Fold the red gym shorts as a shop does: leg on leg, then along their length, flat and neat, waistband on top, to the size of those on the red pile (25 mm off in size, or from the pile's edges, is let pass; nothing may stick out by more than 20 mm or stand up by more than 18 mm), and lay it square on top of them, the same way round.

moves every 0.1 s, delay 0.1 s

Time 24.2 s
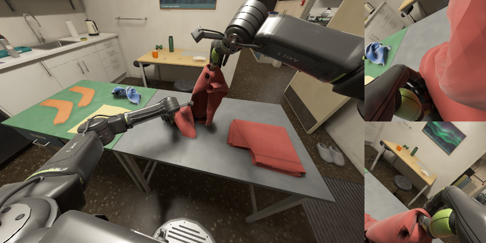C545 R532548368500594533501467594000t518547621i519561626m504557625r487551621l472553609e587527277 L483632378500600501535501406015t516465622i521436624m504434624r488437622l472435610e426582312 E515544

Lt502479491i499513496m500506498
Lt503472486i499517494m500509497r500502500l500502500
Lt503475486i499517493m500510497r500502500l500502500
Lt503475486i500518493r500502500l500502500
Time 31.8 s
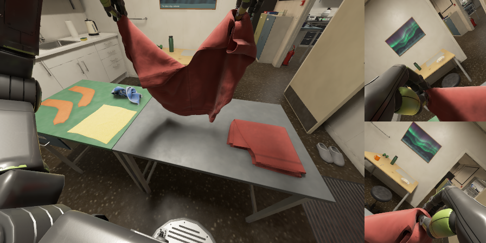C545 R542509358506588547510453588000t518547621i519561626m504558625r487551621l472553609e588511267 L448511380515590542471544415000t513448619i524442627m503445625r488451622l472449610e402538303 E515544

R505478493503501500500 L496473499504502499500
R504484495 L497480498504501499500
R502489496501501500500 L498487498
R501494497 L499493499
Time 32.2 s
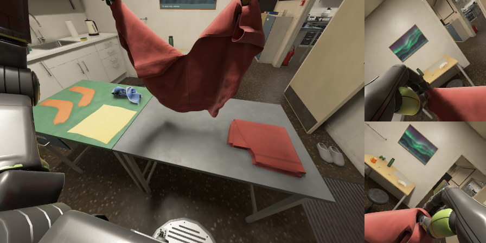C545 R544500356506587549511450586000t518547621i519561626m504558625r487551621l472553609e587508265 L446501380518587547469550419000t513448619i524442627m503445625r488451622l472449610e404534303 E515544

hold
hold
hold
hold
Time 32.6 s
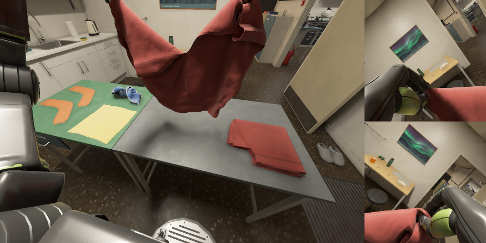C545 R544500356507587550511450586000t518547621i519561626m504558625r487551621l472553609e587507265 L445500380518587547470550419000t513448619i524442627m503445625r488451622l472449610e405533303 E515544

hold
L501498497
hold
hold
